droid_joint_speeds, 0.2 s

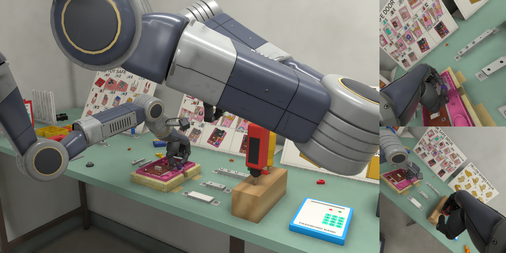R joints 61 69 -77 131 51 -90 49, 406 -172 241, 0 0 -100, 99 17 0, 4, tips 18 33 106, 18 61 108, 6 44 74, -10 40 66, -21 39 59. L joints -36 27 23 75 -19 -64 14, 575 54 30, 0 -1 -100, -100 1 0, 1, tips 18 -34 107, 18 -56 109, 6 -45 62, -10 -43 56, -22 -42 50. Torso joints 621. Base. Camera -206 -532 428, 79 55 -27, 57 -82 -1

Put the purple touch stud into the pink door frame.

[0.00, 0.00, 0.00, 0.00, 0.00, 0.00, 0.00, 0.95, 0.000, 0.000, 0.000, 0.000, 0.000, 0.000, 0.000, 0.000, 0.000, 0.000, 0.000, 0.000, 0.000, 0.000, 0.000, -0.01, -0.01, 0.00, -0.02, -0.01, 0.03, 0.02, 1.00, 0.000, 0.000, 0.000, 0.000, 0.000, 0.000, 0.000, 0.000, 0.000, 0.000, 0.000, 0.000, 0.000, 0.000, 0.000, 0.000, 0.000, 0.000, 0.00]
